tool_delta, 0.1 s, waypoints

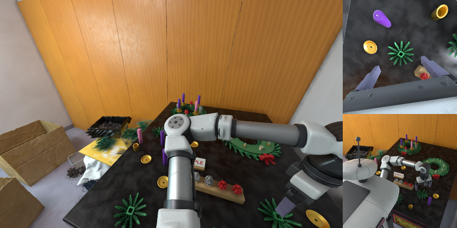R 353 379 179, 0 100 1, -92 1 -39, 110. Base. Head 19 28. Camera 487, 0 47 88, 100 0 0

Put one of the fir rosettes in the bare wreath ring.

R502505537501500501500 B500500500
